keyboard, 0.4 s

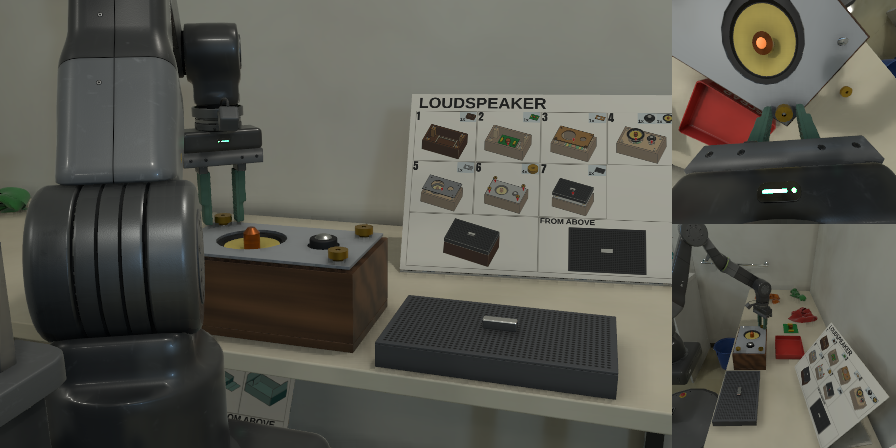R -163 257 1022, 0 100 0, -92 0 -39, 34. Base. Camera 381, 0 26 97, 100 1 0

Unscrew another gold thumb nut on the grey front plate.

> x34
